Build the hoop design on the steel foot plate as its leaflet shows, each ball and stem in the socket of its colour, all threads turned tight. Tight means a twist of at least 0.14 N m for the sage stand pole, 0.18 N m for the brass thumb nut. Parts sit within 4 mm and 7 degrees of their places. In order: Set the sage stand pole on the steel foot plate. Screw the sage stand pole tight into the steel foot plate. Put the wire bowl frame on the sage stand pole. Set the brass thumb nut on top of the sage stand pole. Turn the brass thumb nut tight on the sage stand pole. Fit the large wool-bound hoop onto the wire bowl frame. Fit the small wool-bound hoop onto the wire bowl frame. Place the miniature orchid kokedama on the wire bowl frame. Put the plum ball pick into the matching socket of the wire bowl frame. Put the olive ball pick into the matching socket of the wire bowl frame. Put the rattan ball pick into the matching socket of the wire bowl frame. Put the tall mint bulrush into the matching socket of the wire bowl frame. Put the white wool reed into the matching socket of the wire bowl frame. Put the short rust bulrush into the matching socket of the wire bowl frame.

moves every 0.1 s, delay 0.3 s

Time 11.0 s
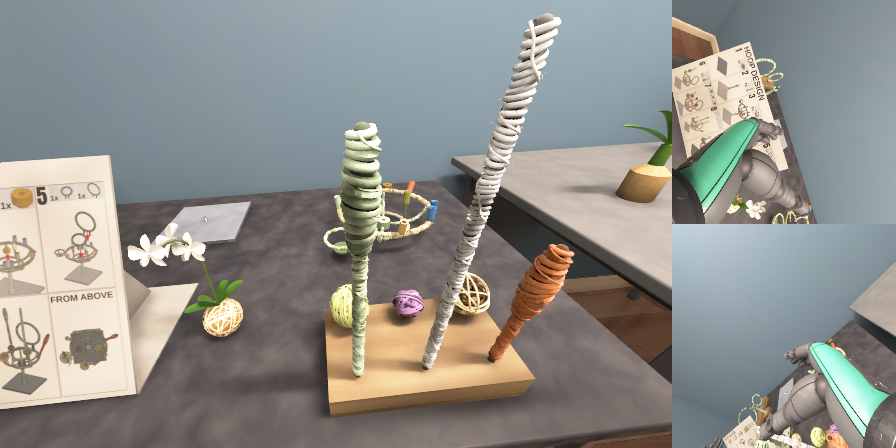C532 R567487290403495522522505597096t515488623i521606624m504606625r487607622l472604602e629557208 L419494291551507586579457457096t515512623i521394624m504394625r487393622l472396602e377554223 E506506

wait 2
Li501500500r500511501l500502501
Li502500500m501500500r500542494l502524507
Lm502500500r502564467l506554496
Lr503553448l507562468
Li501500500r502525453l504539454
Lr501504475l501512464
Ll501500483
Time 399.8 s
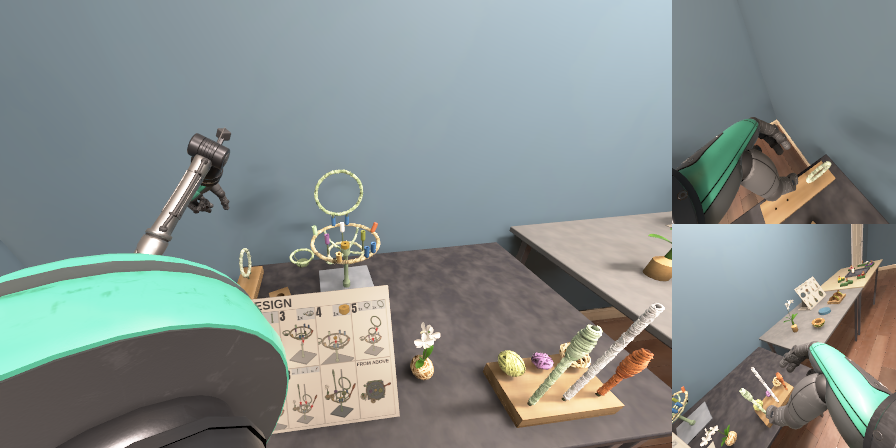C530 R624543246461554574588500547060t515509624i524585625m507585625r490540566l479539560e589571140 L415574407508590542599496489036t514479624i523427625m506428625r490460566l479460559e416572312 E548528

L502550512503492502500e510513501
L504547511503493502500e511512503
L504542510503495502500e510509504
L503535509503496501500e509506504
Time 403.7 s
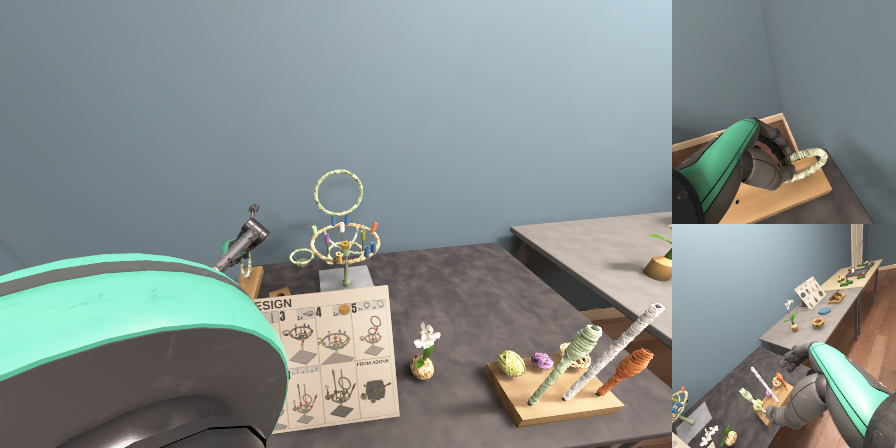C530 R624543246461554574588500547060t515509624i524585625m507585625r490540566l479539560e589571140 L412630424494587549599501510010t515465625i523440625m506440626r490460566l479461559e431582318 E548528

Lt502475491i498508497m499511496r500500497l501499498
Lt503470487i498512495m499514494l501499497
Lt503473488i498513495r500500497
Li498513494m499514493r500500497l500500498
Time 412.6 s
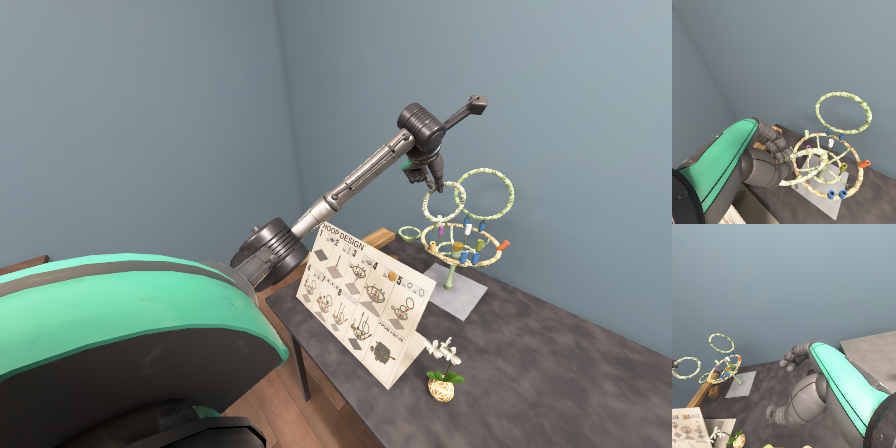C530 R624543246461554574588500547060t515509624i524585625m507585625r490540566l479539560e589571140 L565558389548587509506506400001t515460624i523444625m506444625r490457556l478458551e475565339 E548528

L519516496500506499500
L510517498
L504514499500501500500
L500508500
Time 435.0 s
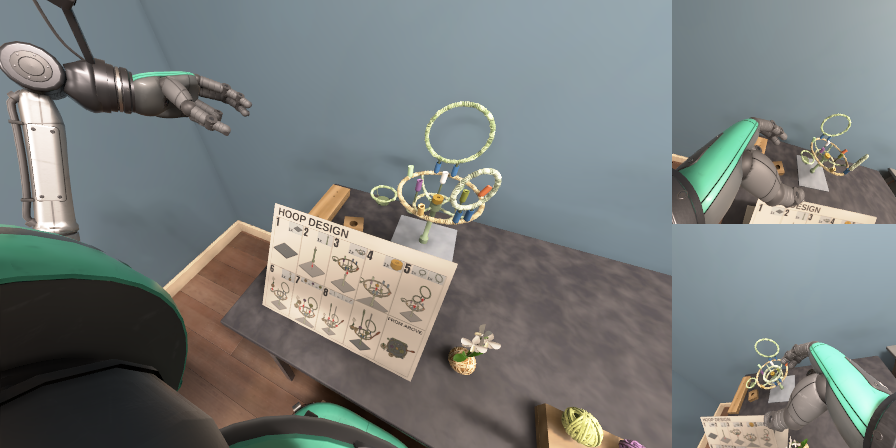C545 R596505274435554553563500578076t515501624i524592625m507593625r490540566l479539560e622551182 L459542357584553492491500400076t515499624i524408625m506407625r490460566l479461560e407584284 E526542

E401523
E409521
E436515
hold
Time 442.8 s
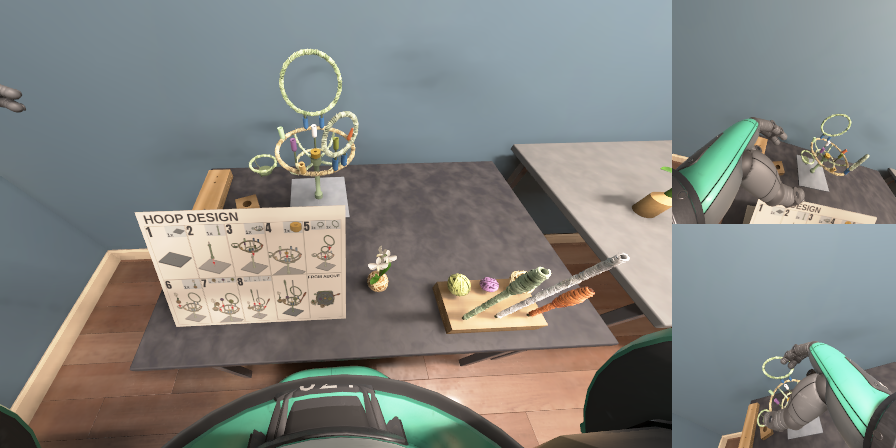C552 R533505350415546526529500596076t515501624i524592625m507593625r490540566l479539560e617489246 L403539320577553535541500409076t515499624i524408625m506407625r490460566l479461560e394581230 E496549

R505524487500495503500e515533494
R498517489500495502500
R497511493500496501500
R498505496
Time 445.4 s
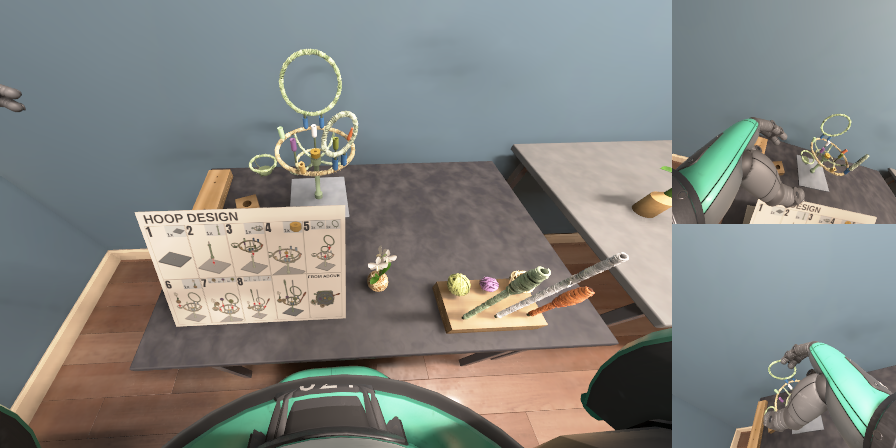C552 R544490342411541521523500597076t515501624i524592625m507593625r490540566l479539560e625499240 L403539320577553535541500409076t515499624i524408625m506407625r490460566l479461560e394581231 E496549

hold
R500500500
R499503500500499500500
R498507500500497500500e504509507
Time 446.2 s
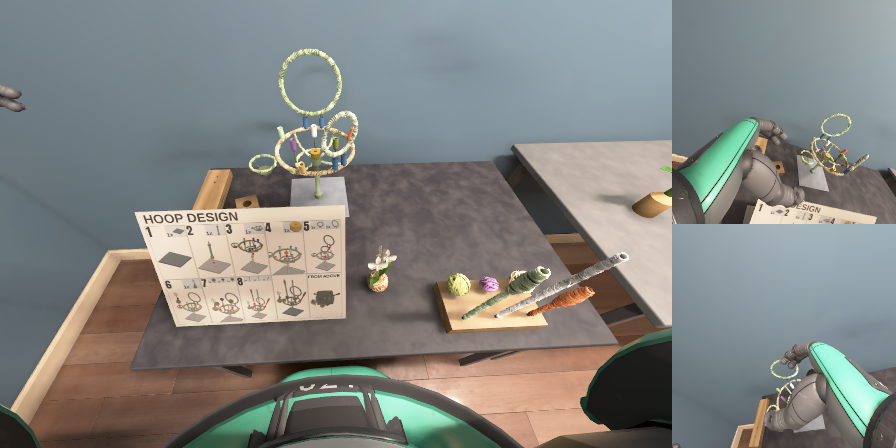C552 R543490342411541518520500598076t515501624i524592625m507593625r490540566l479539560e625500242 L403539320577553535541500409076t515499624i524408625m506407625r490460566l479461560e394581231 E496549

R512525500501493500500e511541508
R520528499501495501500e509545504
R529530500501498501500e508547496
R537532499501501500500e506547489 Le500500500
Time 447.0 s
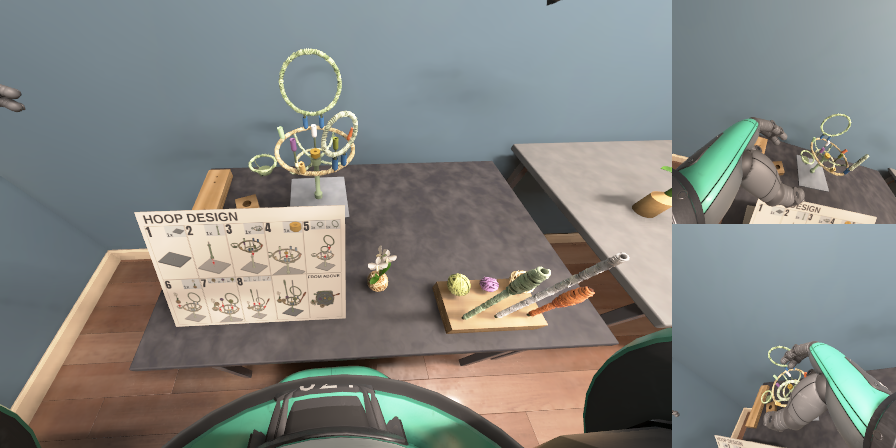C552 R555511341409540507507499600076t515501624i524592625m507593625r490540566l479539560e632532246 L403539319577553535541500409076t515499624i524408625m506407625r490460566l479461560e394581230 E496549

R547532487499508494500e495519468
R541528486498507494500e495513471
R532522487497506494500e496507476
R523516490498505495500e496505483
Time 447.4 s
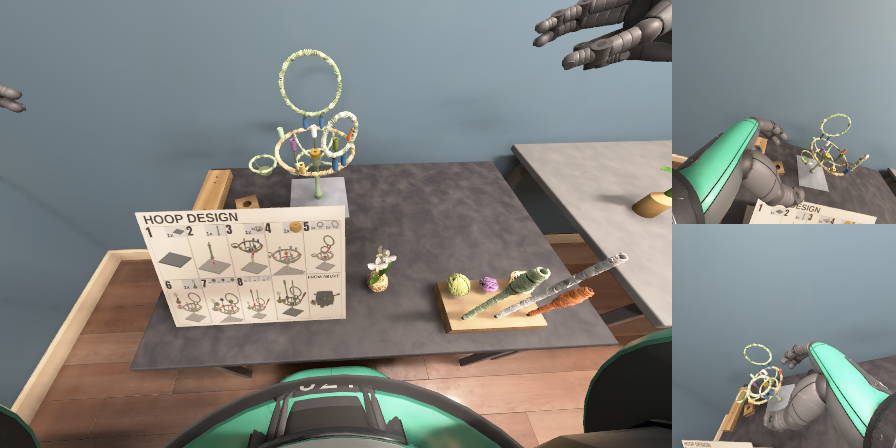C552 R577528339412545516517499598076t515501624i524592625m507593625r490540566l479539560e632548234 L403539320577553535541500409076t515499624i524408625m506407625r490460566l479461560e394581230 E496549

R514509494499503497500e497504491
Re499500496
hold
R499500500
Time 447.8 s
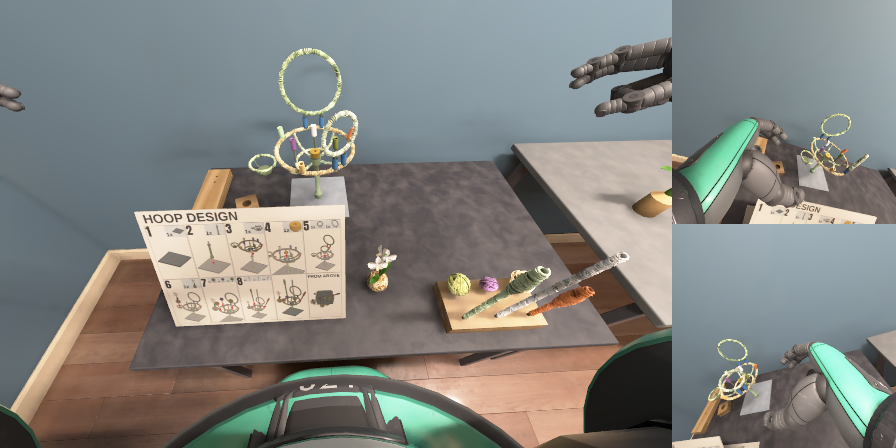C552 R592538333418552523527500596076t515501624i524592625m507593625r490540566l479539560e630552223 L403539319577553535541500409076t515499624i524408625m506407625r490460566l479461560e394581231 E496549

hold
hold
hold
R500497500e499505504 L500497500
R500491499e497510509 L500491499e501493502
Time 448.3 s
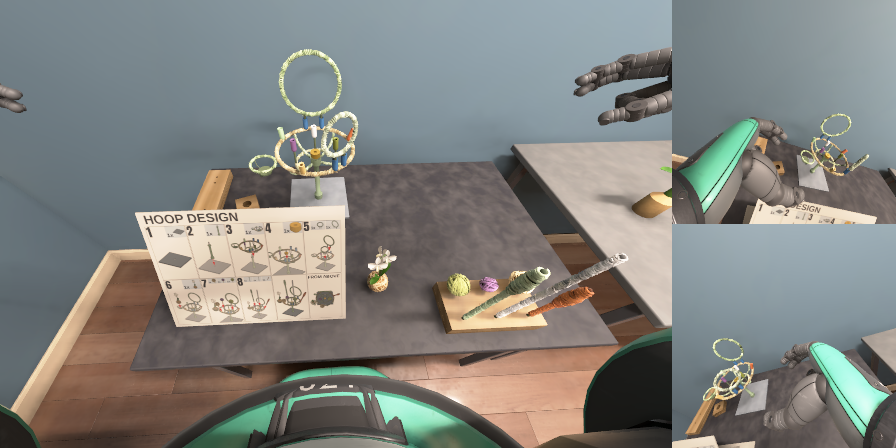C552 R593539333419553524528500596076t515501624i524592625m507593625r490540566l479539560e629552222 L403539320577553535541500409076t515499624i524408625m506407625r490460566l479461560e394581230 E496549

R501482499e495508513 L500482499e502485502
R501475500e494503516 L500475499e501478502
R500472500e494498518 L500473499e500475502
R500476500e494496515 L501476500e500477501
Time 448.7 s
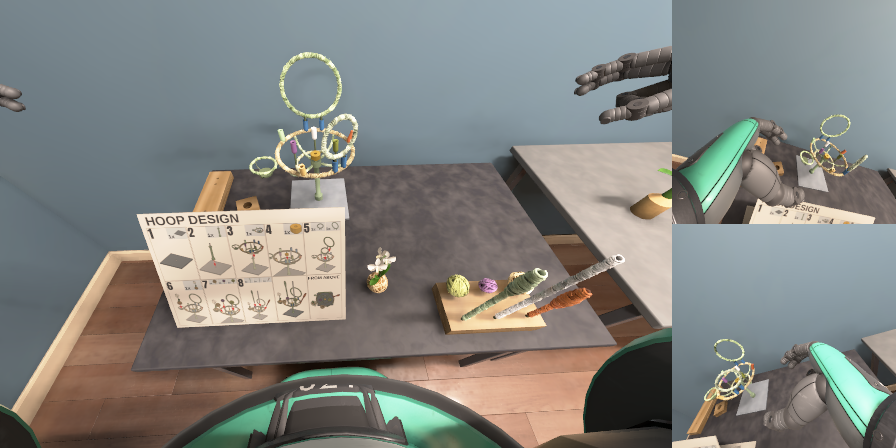C552 R593539333418553524528500596076t515501624i524592625m507593625r490540566l479539560e629557224 L403538320577553535541500409076t515499624i524408625m506407625r490460566l479461560e394582231 E496549

R499479501e493494512 L500479501e501479500
R500483501e492495511 L500482501e503481500
R500487501e489498510 L500488501e506484498
Re490505510 Le505493499
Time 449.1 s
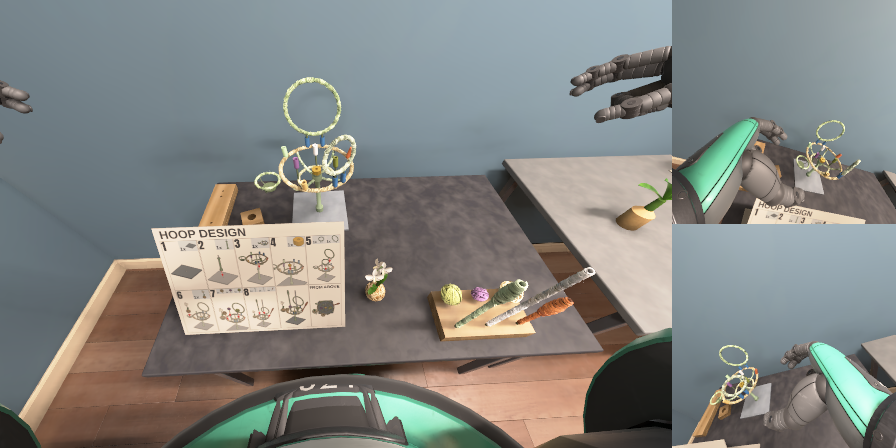C550 R593538336418553524528500596076t515501624i524592625m507593625r490540566l479539560e626567234 L403538323577553535541500409076t515499624i524408625m506407625r490460566l479461560e393582235 E496549

hold
hold
hold
hold
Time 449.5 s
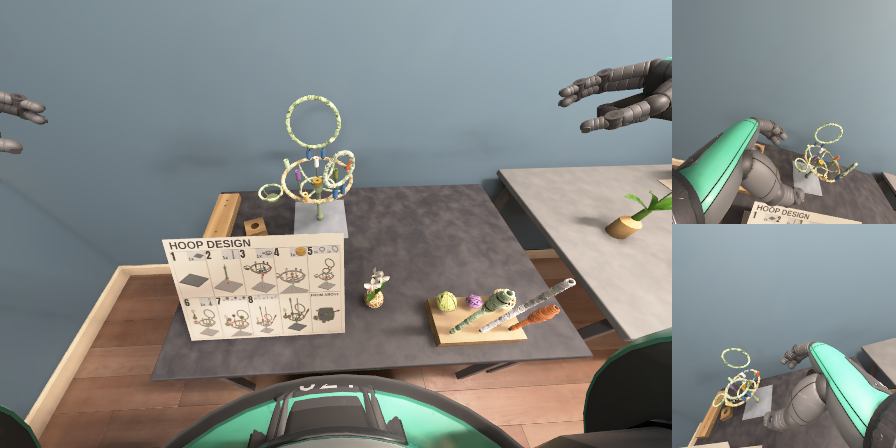C550 R593541338418553524528500596076t515501624i524592625m507593625r490540566l479539560e622573240 L403541324577553535541500409076t515499624i524408625m506407625r490460566l479461560e395583237 E496549

R496506501497501500500
R492515502494502500500 L500499500
R488523504491503500500
R485530506489505500500
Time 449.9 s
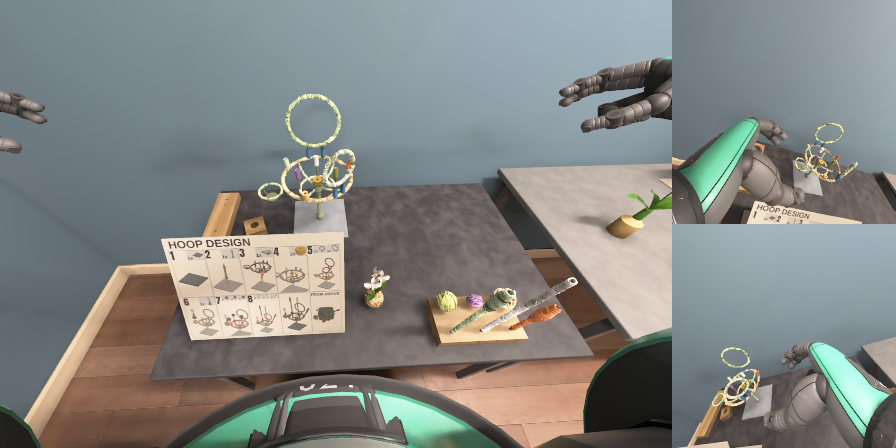C550 R593541338418553523528500596076t515501624i524592625m507593625r490540566l479539560e622573240 L403541324577553535541500409076t515499624i524408625m506407625r490460566l479461560e395583236 E496549

R480537507486506500500
R477541506484506500500
R475542505484507499500
R473541504484509498500
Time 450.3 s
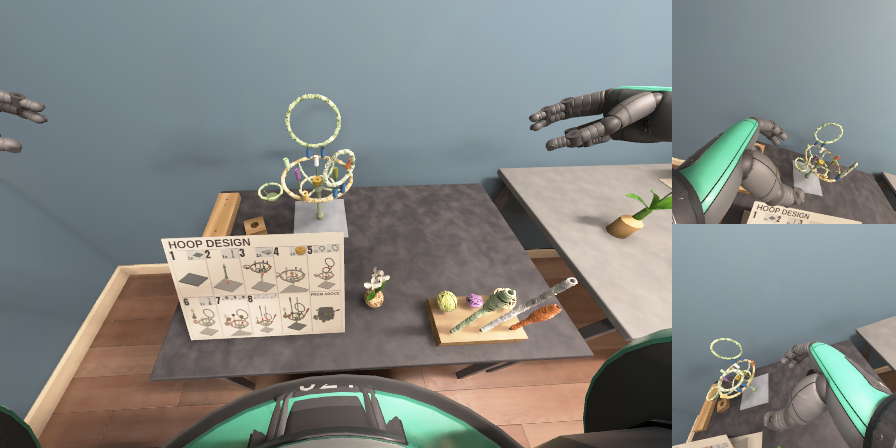C550 R587552340419556520533514593076t515501624i524592625m507593625r490540566l479539560e622573239 L403541324577553535541500409076t515499624i524408625m506407625r490460566l479461560e395583236 E496549

R471538502484510497500
R469535500485511496500
R466531498486512496500
R466529496487513495500
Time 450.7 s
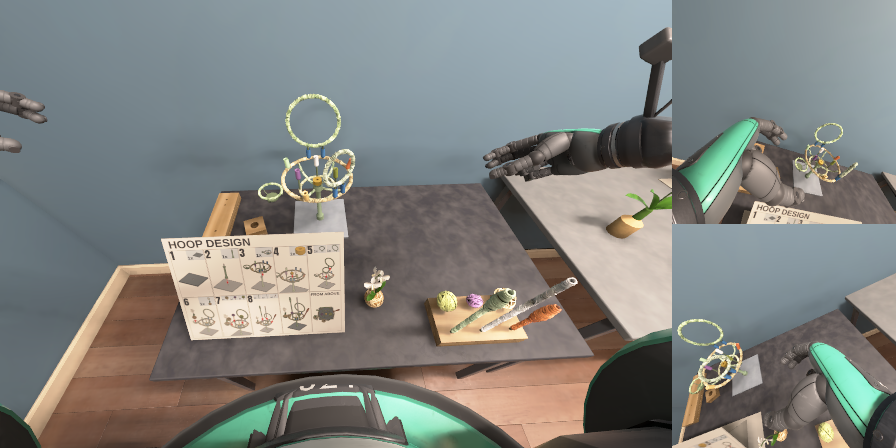C550 R576570342422561515544535583076t515501624i524592625m507593625r490540566l479539560e624570239 L403540324577553535541500409076t515499624i524408625m506407625r490460566l479461560e395583237 E496549

R469525494488513494500e502482530
R471522493490512494500e489511532
R468525492491511492500
R467531488492511489500
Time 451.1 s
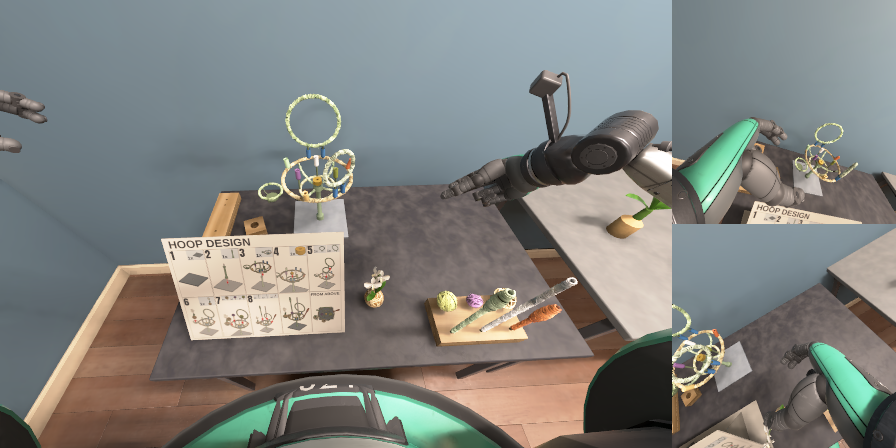C550 R562584341430569515560547565076t515501624i524592625m507593625r490540566l479539560e629558246 L403540324577553535541500409076t515499624i524408625m506407625r490460566l479461560e395583237 E496549

R472534485497508486500
R482537482502503484500
R493536481505498483500
R501532481507494484500
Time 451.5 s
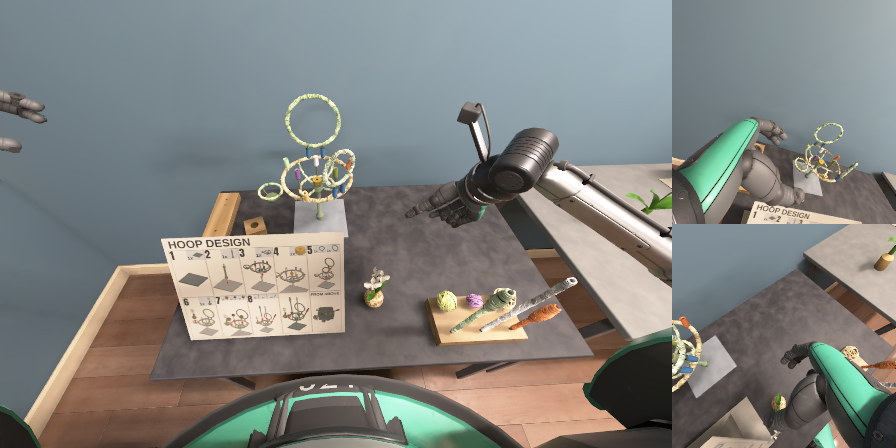C550 R549596337442580517575545548076t515501624i524592625m507593625r490540566l479539560e621567260 L403540324577553535541500409076t515499624i524408625m506407625r490460566l479461560e395583236 E496549

R507530483508493485500
R508529484509493486500
R508529484509492486500
R508528484509492485500
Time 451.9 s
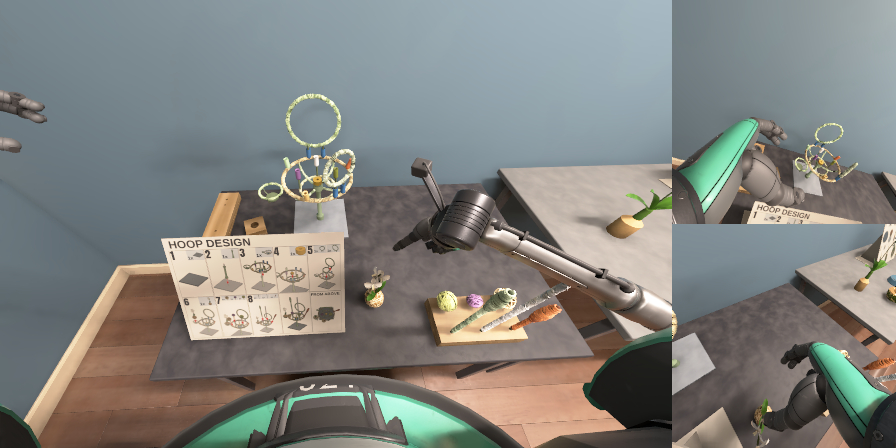C550 R548611329462590522581521554076t515501624i524592625m507593625r490540566l479539560e617574261 L403540324577553535541500409076t515499624i524408625m506407625r490460566l479461560e395583237 E496549

R507531483510493485500
R505535481511495487500e497509488
R497538480511500492500e490518489
R489538481511506499500
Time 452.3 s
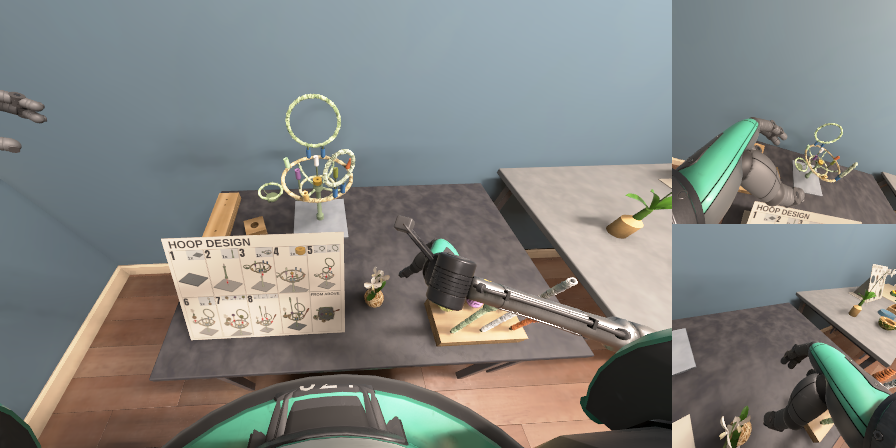C550 R552624323479593531577496564076t515501624i524592625m507593625r490540566l479539560e619574255 L403540324577553535541500409076t515499624i524408625m506407625r490460566l479461560e395583236 E496549

R483531485509511505500
R481522490506514510500
R482516494504514512500
R483514495503513512500
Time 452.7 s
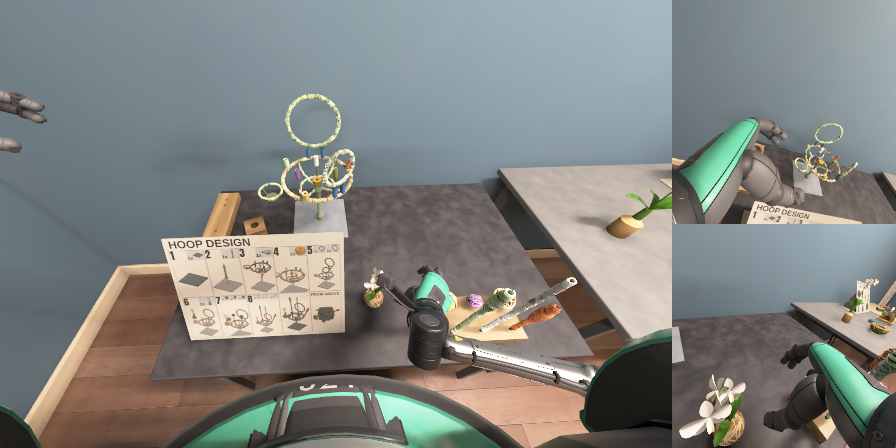C550 R550640315488588545577480560076t515501624i524592625m507593625r490540566l479539560e615581250 L403540324577553535541500409076t515499624i524408625m506407625r490460566l479461560e395583237 E496549

R484515497503511511500
R485516498502510509500
R488518501502508507500e483512500
R490520504502506506500e485509502
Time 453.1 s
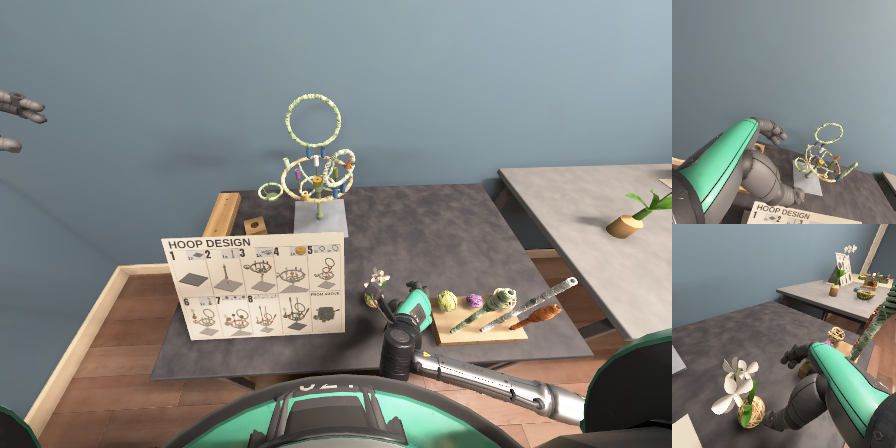C550 R542647313483583554590491542076t515501624i524592625m507593625r490540566l479539560e605592246 L403541324577553535541500409076t515499624i524408625m506407625r490460566l479461560e395583236 E496549

R493519506501503504500
R496515505500501502500
R498509503
hold
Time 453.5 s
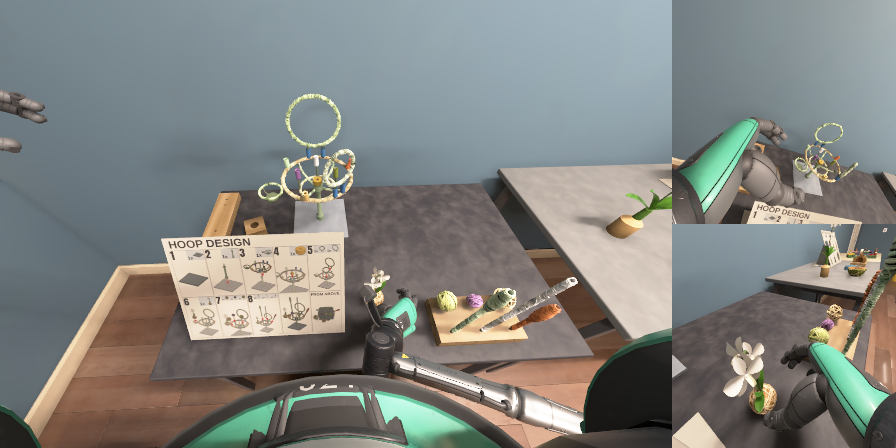C550 R537655314481579558595499532076t515501624i524592625m507593625r490540566l479539560e597597245 L403540324577553535541500409076t515499624i524408625m506407625r490460566l479461560e395583237 E496549

R500500500
hold
R500500500t500501500i500498500m500499500
R498503502500502500500t500503500
R496507504500504500500t500510500i500494500m499495500r500500498l500500499
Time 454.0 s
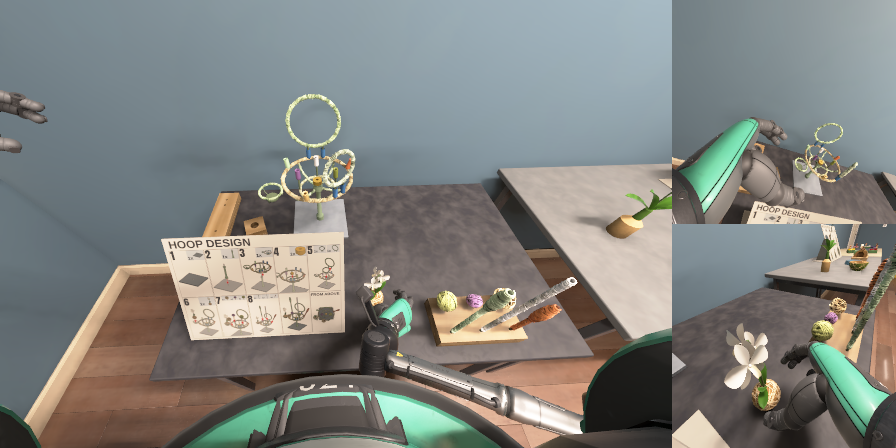C550 R536659315481579558595500532076t515501624i524592625m507593625r490540566l479539560e595598245 L403541324577553535541500409076t515499624i524408625m506407625r490460566l479461560e395583237 E496549

R495512508500504500500t500502500i500499500m500497500r500500499l500501500
R495517511500503500500
R496517512r500500501l500500501
R497515511
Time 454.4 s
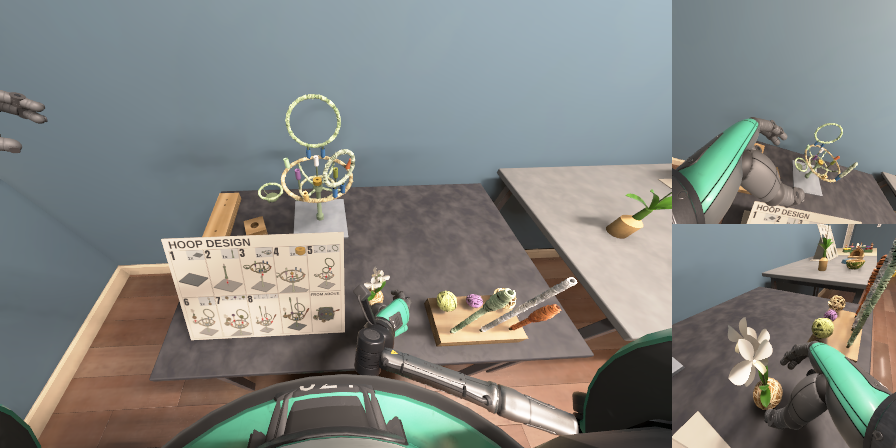C550 R535661316483579559596500529067t515507624i524588625m506590625r490540566l479539559e592600246 L403541324577553535541500409076t515499624i524408625m506407625r490460566l479461560e395583237 E496549

R498511509
R498508507
R499504504
hold
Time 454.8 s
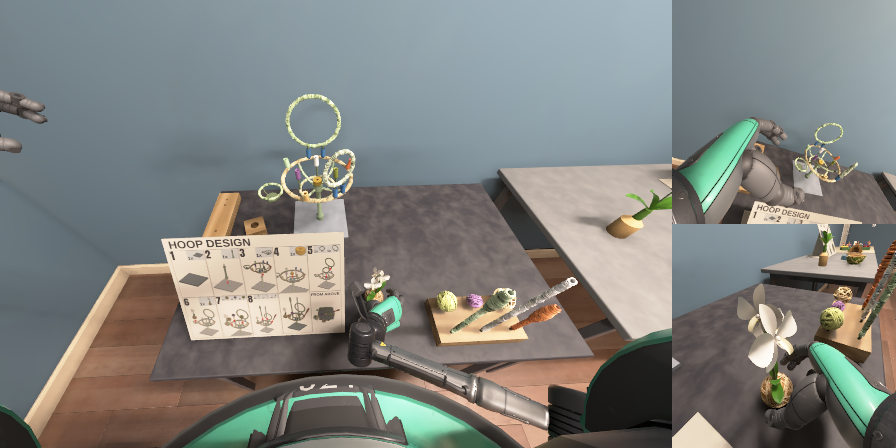C550 R534668321484579559596500527070t515504624i524589625m507589625r490540566l479539560e586602248 L403541324577553535541500409076t515499624i524408625m506407625r490460566l479461560e395583236 E496549

R500500500
hold
Rt500501500i500498500m500499500
Rt500507500i500492500m500493500
Rt500512500i500488500m500488500
Rt500504500i500498500m500498500l500500499
Ri500499500m499500500
